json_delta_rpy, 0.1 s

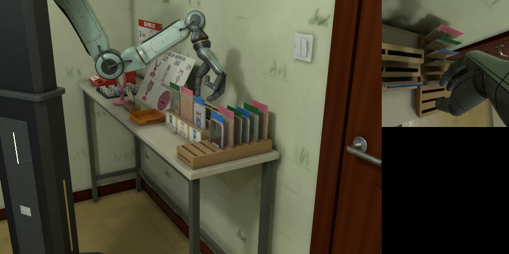R 299 -448 1061, -34 25 -91, 21 -92 -33, 26, tips 19 34 149, 30 79 149, 8 79 149, -13 49 80. Base. Camera -1076 -1073 1472, 84 42 -34, 44 -90 -1

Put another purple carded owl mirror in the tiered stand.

{"arm": {"position": {"x": -2.0, "y": -4.7, "z": -2.5}, "rotation": {"roll": 2.0, "pitch": -3.7, "yaw": -7.0}}}
